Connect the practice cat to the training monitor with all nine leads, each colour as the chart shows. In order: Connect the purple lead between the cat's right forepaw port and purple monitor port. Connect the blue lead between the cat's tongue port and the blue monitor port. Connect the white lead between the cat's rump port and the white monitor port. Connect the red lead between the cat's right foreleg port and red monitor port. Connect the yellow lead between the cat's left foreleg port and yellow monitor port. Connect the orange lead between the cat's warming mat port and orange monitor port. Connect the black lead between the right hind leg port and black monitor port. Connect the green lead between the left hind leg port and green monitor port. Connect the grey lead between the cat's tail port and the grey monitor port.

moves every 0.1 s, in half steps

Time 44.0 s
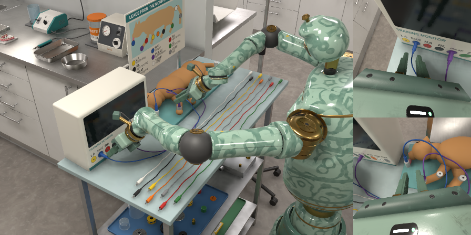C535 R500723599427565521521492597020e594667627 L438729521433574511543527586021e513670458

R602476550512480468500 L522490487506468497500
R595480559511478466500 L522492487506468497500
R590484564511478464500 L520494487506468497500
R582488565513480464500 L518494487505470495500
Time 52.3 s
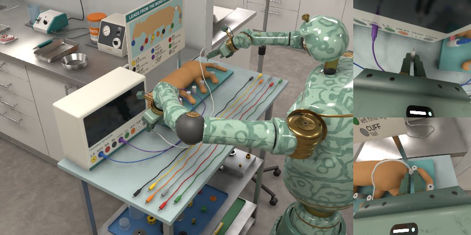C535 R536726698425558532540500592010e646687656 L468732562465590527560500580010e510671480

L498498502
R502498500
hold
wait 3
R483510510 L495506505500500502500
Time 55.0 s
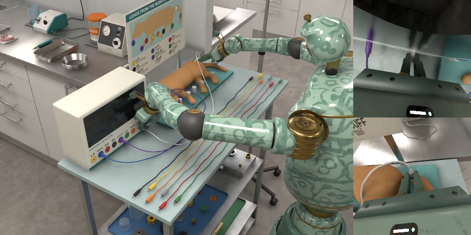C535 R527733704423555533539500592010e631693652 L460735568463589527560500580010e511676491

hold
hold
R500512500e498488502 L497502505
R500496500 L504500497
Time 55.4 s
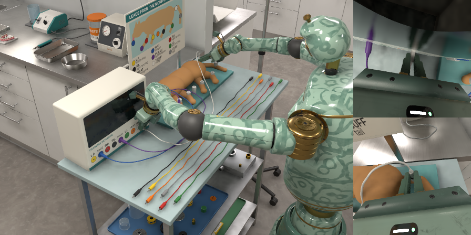C535 R527733704424556533539500592010e631693652 L460735568462589527560501580010e511676490

R500492500 L506500497
hold
hold
R502498498500500500500
hold
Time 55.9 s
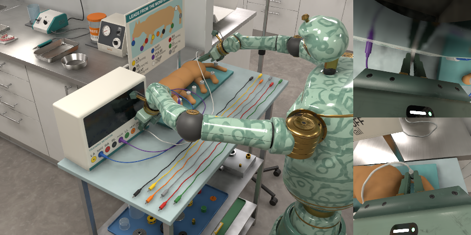C535 R526733704425558532540500592010e631691653 L460735568462588528560501580010e510675489

hold
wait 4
R502498498
R502498498500500500511 L506500497500500498511
hold
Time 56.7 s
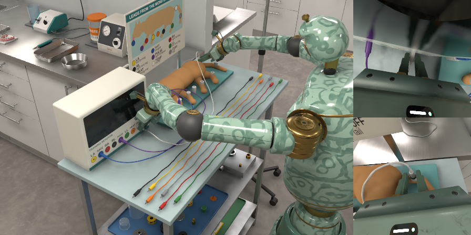C535 R526733704425558532539500592021e631691653 L460736568462588528560500580021e510675489

hold
hold
hold
R508492497500500502500 L504492497
R519480493 L509480493
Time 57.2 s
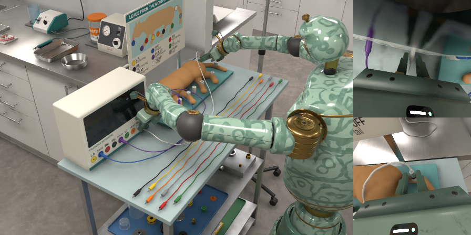C535 R527733703425558532539500592021e632691653 L461735568463588528560500580021e510675488

R538470485502498500500 L518470481500496502500
R553468474503494494500 L528464468500492502500
R564468467506488483500 L532468451498484500500
R567472462509482475500 L530476437498476502500
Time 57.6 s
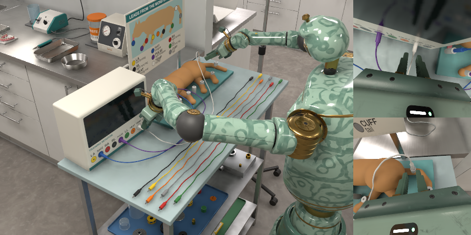C535 R537727699427561531536496593021e644686656 L466729562460588526555501584021e510670481

R566474465508480471500 L525484432498470502500
R562478467510478468500 L523490432498468502500
R557480472509478466500 L519492437498468502500
R555484474509478466500 L516494439498468502500
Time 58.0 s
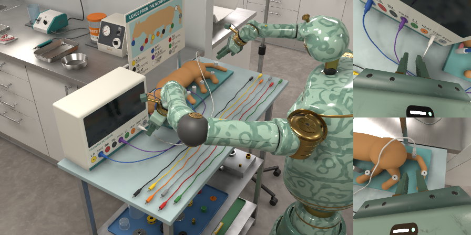C535 R550722692438574525519483597021e654679657 L471726548454587516535501594021e511666471

R555486474507478467500 L514496441498468500500
R553486474508478469500 L514498443498468500500
R551486477510478468500 L513498446498468502500
R552488479509478466500 L511498446498466502500
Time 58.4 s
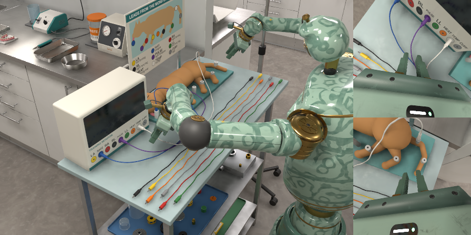C535 R561719687452585522499474597021e658674657 L473726536450587505512502599021e512664465

R552490479509478466500 L511498448498468502500
R550490479509478466500 L511498448498468502500
R550492479510480468500 L511500448498468502500
R549492477509480466500 L511500448496468503500
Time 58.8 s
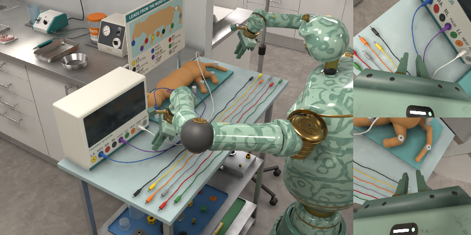C535 R570718683467592522481471594021e660670656 L476726527449586494492502600021e513663461

R550494479509480466500 L511502448496468503500
R548494481510478468500e501474496 L509502450498468502500e501500494
R550498481509478466500e502484498 L509502448498468502500e505502481
R552498479509478466500e503478495 L511500446498468502500e503504490
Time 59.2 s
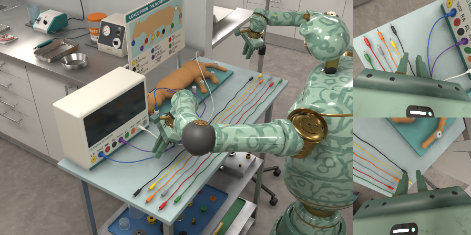C535 R582717679487596526458471586021e661666656 L478726515451585480466502594021e514662457

R552502479509480466500e499486496 L511504446498468502500e505502479
R552500481510480468500e505480495 L509502446501468504500
R554508480510480468500e505482495 L511504446498468502500
R554506480510478468500 L510500444498468502500
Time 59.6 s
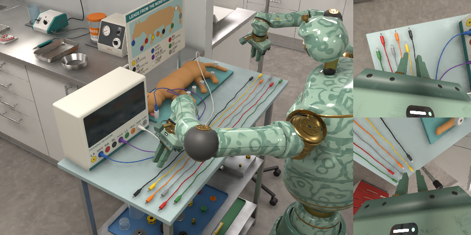C535 R593718675505595532440477576021e663662655 L480727503456584469445501583021e516663452

R555516478509478466500 L512506440498468502500
R556520480509480466500 L508506440498470502500
R556530480509480466500 L509508436498468502500
R554540480510480468500 L511510432498468502500
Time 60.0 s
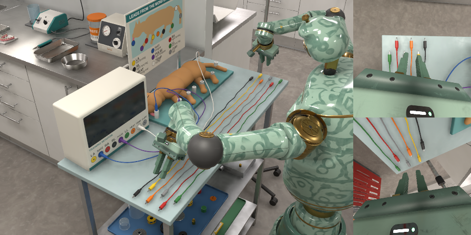C535 R604722670521589540425488565021e664661654 L482729491463584460427501569021e518664446

R546552483508482471500 L512516430498472502500
R533562487507484475500 L511520432498476502500
R521558493506490483500 L508520444498484502500
R510544497 L505520467
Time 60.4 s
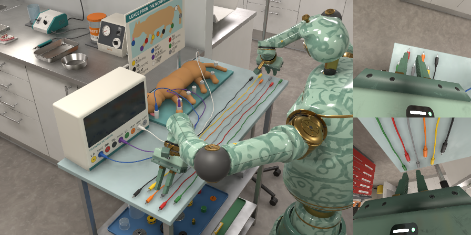C535 R612734668531582548417499555021e661663655 L484733477469583453416500555021e522668437

R504528497500498498500 L504514485
L501506496
hold
hold
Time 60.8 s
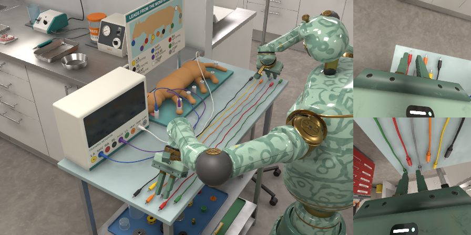C535 R612738667531582548416500554021e660664655 L484735475469583453416500555021e523669436

hold
R502502500500500500497 L502502500500500500497
R502518498500502502500 L504518501
R501532496 L506534503502500500500
R501538496500502500500 L505540503
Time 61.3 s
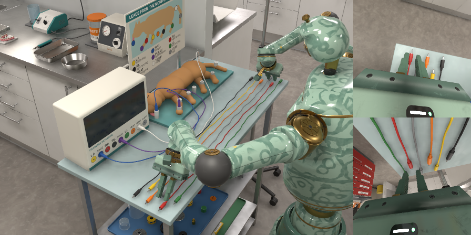C535 R612741667531582548417500555021e659666656 L485739475469583453416500555018e522670437

R502534498 L502536502
R502526498 L502528500
R500518500 L502518500
R500510500 L502508500
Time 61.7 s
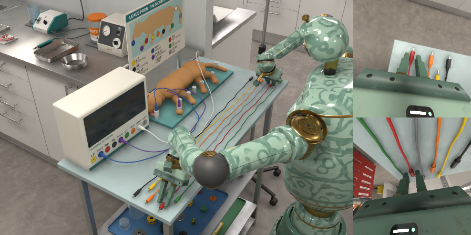C535 R613747667532582548417500556018e657669656 L485745475469583453416500555018e521672438

hold
hold
R500498500500500500482 L500500500500500500482
R500500500
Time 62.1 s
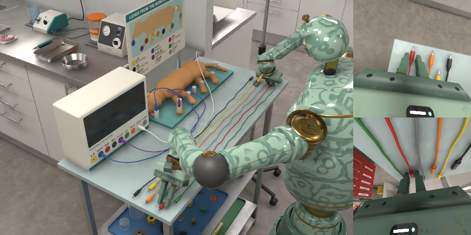C535 R613748667532582548417500556011e657669656 L485746475469583453416500555011e521673438

hold
hold
hold
hold
R502484498 L502484500
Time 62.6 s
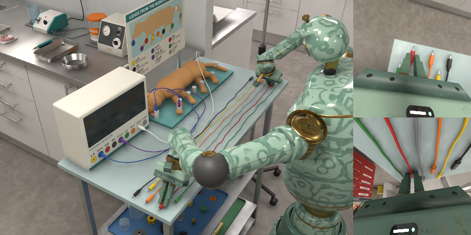C535 R612748667532582548417500556010e657669656 L485746476469583453416500555010e521673438

R499464496498500502500 L500470502500502500500
R490444487495502507500 L496462513498512498500
R477432477491506511500 L489462524494522499500
R457428466486508518500 L481468535492530499500
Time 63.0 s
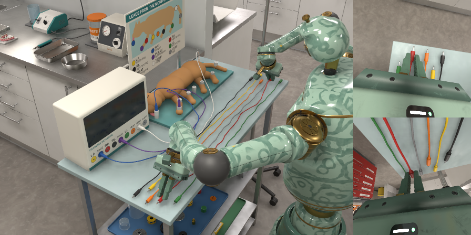C535 R610737664529585544418498557010e660665656 L484739478466582455421501561010e521670438

R442432458479512525500 L473476540492534499500
R435444455476512530500 L471480540494534499500
R433456455476512532500 L471484538494536499500
R433466455476514532500 L473488536492536499500
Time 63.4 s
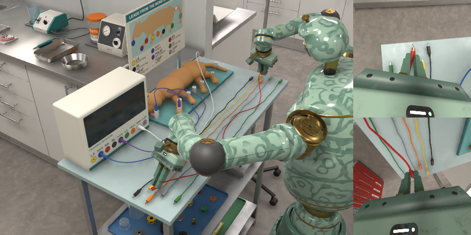C535 R597725655513595529424491565010e659662655 L478734487456580459439506579010e519666444

R435472457476514532500 L473490536492536499500
R436478461476512532500 L472490534494536499500
R436482462476512532500 L474490534494536499500
R436484462476514532500 L474492532494536499500
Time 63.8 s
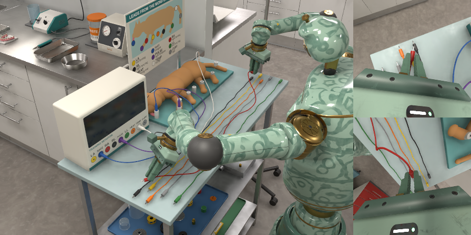C535 R583720647494599513433487573010e657664656 L472732494447578467461512591010e517665447

R436486462476514532500 L474494532492536499500
R434488463476512532500 L474494532492536499500
R434490463476512532500 L474494532494536499500
R432494463476514534500 L474494532494536497500
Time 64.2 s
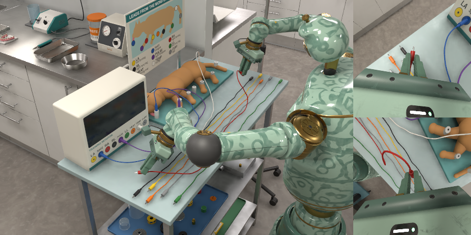C535 R569718639473596498444486581010e654668656 L466731501440577477487518597010e517664449

R432496463476514534500 L474496532494534499500
R432496463476512532500 L474496532492534499500
R431498465476512532500 L472496532492536499500
R427500466476514534500 L472496534494536499500
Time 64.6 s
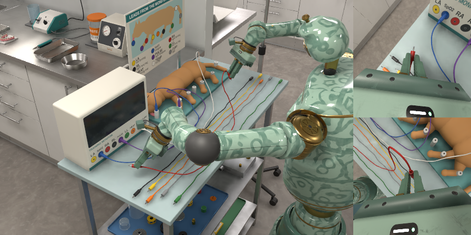C535 R554717631452586486455488588010e651674657 L461730508437577488512525596010e516664450

R422504464476514534500e476530499 L472496534494536499500
R416506465476512532500 L470496534494536499500
R412510466476512532500 L469498537494536499500
R403518467476514532500 L465500539494536499500
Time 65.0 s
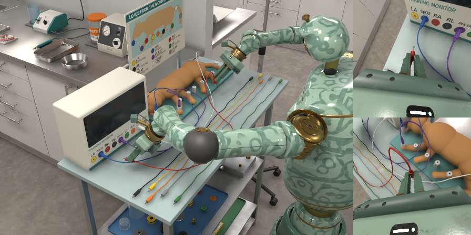C535 R537718624432571479465495594010e644681656 L454730515436577500537530588010e515665453

R399524470478514529500 L461498542494534499500
R404532479485508520500 L458498544494530499500
R416538492493504511500 L458502544496524499500
R440534502 L465504535
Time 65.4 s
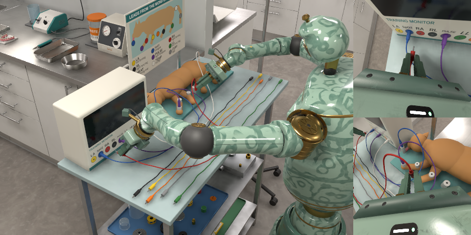C535 R517724620422558476471501596010e630690652 L445730524438578510555534576010e513666460

R465526507 L475504524500504500500
R487516506 L490500512
hold
hold
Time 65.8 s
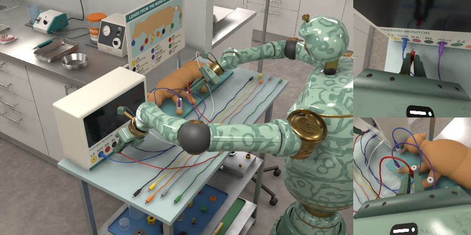C535 R512728621421557477471500596010e626693650 L442730528438578511557534575010e512667464

L500498498
hold
hold
hold
R481504497 L496506503
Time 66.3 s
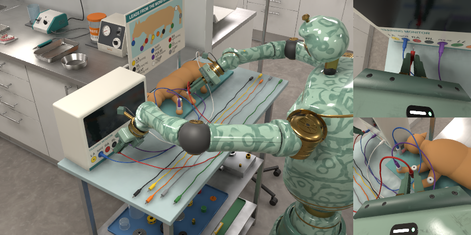C535 R512728621421557477471500596010e626693650 L441730527438578511556534575010e512667464

R462508491 L493514507
R452508491 L489520510
R456504492 L489518510
R471500494 L489510510500500502500
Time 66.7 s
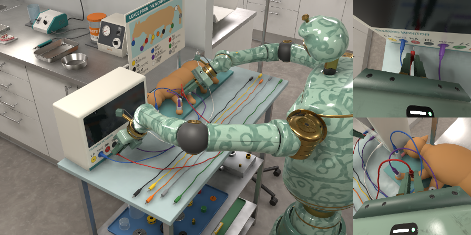C535 R503729619422557476471500596010e618694646 L439734529439578511556534575010e511669467

R486500498 L491504509
R496506499 L489502508
R500510500 L489500508
R500514500 L489500508
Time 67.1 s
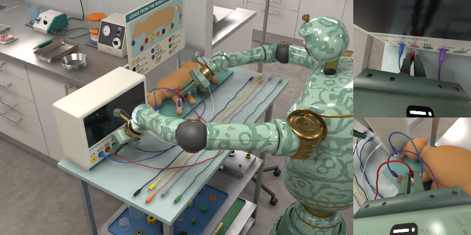C535 R501731619421557477472500596010e616695645 L437735531438578511556534575010e511670470

R500514500 L489498510
R500512498
hold
hold
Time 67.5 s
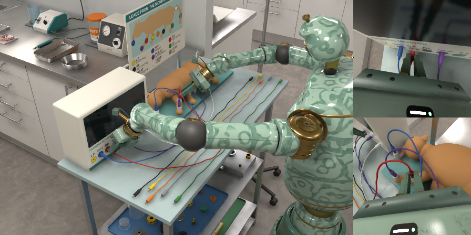C535 R501732619421557477472500596010e616695645 L436735532438578510556534575010e510670472

hold
R500512498 L493500505
R500520498 L489500508
R500526498 L485500510
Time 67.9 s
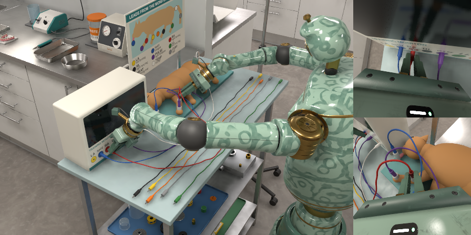C535 R501733619420556477472499596010e616696645 L435735532439578510556534575010e510671473

R500530498 L482500513
R500534498 L480500513
R500528498 L483500510
R500530498 L485500510
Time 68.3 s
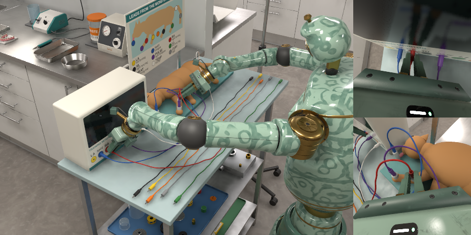C535 R501734619419554477472499596010e616698644 L434735533439579510556534575010e510671475

hold
hold
R500512498 L494500503
R500496498 L503500495
R500492498 L505500495
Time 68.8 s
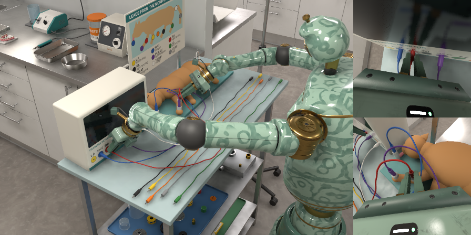C535 R501734619421557477471500596010e616697645 L434735533438578510556535575010e510671473

hold
hold
R502498500500500500500 L502498500500500500500
hold
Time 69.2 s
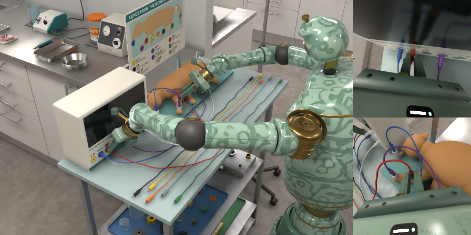C535 R501734619422558477471500596010e615696645 L434735533438577511556535575010e510671473

hold
hold
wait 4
R502498498500500500511 L502498498500500500511
hold
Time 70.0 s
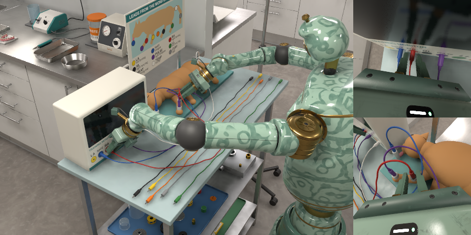C535 R501734619422558477471500596021e615696645 L434735533438577511556535575021e510671473

hold
R508492503500500502500 L508492499
R521480507 L518480496
R543470504502498500500 L529472490502494500500
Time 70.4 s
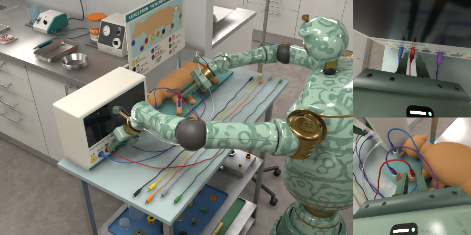C535 R504731620421557477471500596021e618695646 L437732532438577511556534576021e511669471

R564466497503498495500 L536472483502486502500
R585466498508494487500 L539476478504478501500
R600466510515490478500 L537480475506470503500
R604468522520488473500 L535486473506466503500
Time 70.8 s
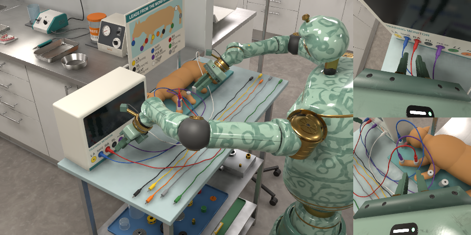C535 R522724621429567478467495594021e629688652 L445728528435576503541531586021e512665466

R602474534522488471500 L533490473506464503500
R595480541522486469500 L529492474506464503500
R587484544524486466500 L527496474506464503500
R579484547524486466500 L527496476506464503500
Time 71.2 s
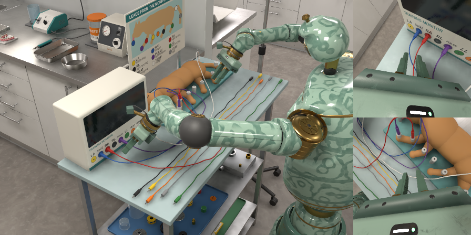C535 R539720629445582484458489590021e640677656 L450727523434575492520527594021e512662465

R575488548522486467500 L527496476507464505500
R574490552524486466500 L525498474507464505500
R570492553524488468500 L523498477506466503500
R566494553524488468500 L523498477506466503500
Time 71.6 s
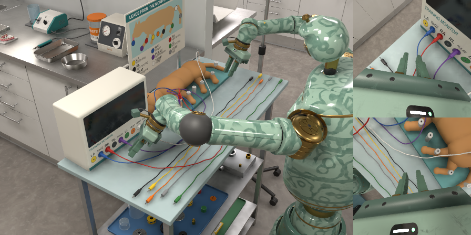C535 R556718641468595496446485583021e645669656 L456726518436574478491521597021e513661466

R566496555524488466500 L525500476506466503500
R565498558524488466500e507462493 L523500475506464503500e503498504
R565500558524488468500 L523502475506464503500
R563500558524488468500 L523502475506464503500
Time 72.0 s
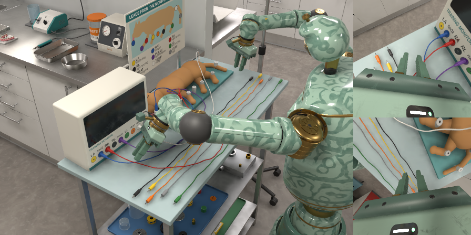C535 R568717651487599508437485576021e647662655 L460726513440574468469516594021e513660467

R563504560524488466500 L525504474506464503500
R563506564524486466500 L525504474507464505500
R564508566524486468500 L525504474507466505500
R566512569524488468500 L525504474506466503500
